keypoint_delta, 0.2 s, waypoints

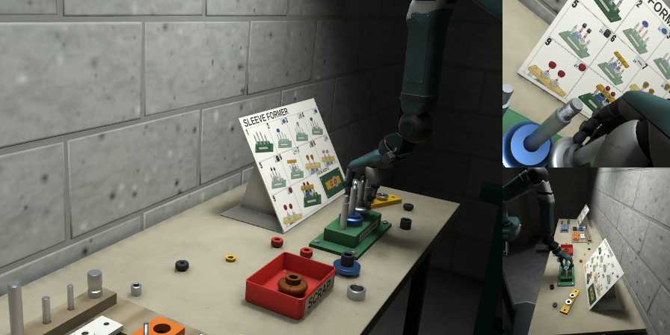R 296 465 1309, 0 100 0, -70 0 72, 28, tips 15 23 124, 24 66 125, 6 67 125. Base. Camera 555, 2 29 96, 100 -6 0

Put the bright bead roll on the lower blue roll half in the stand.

R500471500530499469469499532t500477500i500526500m500526500 B500500500
